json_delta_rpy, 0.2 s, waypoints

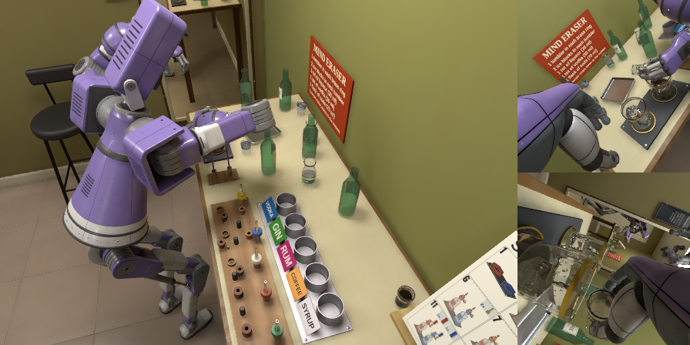R 427 48 146, 95 -18 -26, 18 98 0, 33, tips 15 21 124, 21 71 126, 4 69 126, -13 61 122. L 430 310 271, 0 0 -100, -61 79 0, 40, tips 15 -19 125, 24 -74 125, 6 -75 125, -10 -40 66. Base. Camera -255 -922 956, 49 54 -69, 71 -70 -4

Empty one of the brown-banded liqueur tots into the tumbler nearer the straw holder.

{"right": {"position": {"x": 2.6, "y": -0.4, "z": 1.3}, "rotation": {"roll": 1.1, "pitch": 6.2, "yaw": 0.1}, "grip": 0.20, "thumb": {"thumb_x": 2.9, "thumb_y": 33.0, "thumb_z": -11.0}, "index": {"index_x": -1.1, "index_y": -22.0, "index_z": -6.3}, "middle": {"middle_x": 0.5, "middle_y": -11.8, "middle_z": -3.9}, "ring": {"ring_x": 0.0, "ring_y": -0.1, "ring_z": 0.0}}, "left": {"position": {"x": -0.1, "y": -0.1, "z": 0.0}, "thumb": {"thumb_x": -0.7, "thumb_y": 0.2, "thumb_z": 0.0}, "index": {"index_x": 0.0, "index_y": -0.1, "index_z": 0.0}, "middle": {"middle_x": 0.0, "middle_y": -0.1, "middle_z": 0.0}, "ring": {"ring_x": 0.0, "ring_y": 0.0, "ring_z": 0.1}}}
